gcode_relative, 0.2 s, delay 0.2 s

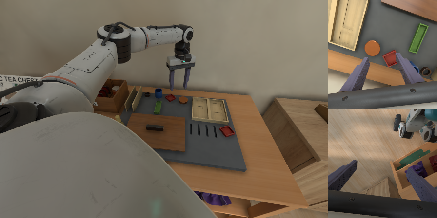R 250 -351 302, 0 0 -100, 0 100 0, 128. L 576 462 123, -1 0 -100, -92 38 1, 68. Base. Head 49 44. Camera 124 62 531, 47 54 -69, 75 -66 0

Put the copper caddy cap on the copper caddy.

T2 G91 G1 X5.2 Y-6.0 Z-18.0 A-0.1 B0.4 C2.4 S68.0
